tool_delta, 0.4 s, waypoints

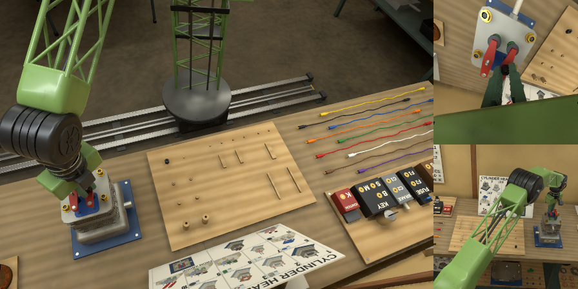R -248 634 250, -1 100 0, 54 0 84, 14. Base. Camera 864, 8 85 53, 100 -9 0

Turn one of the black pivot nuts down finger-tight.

R500501500500500500514 B500500500
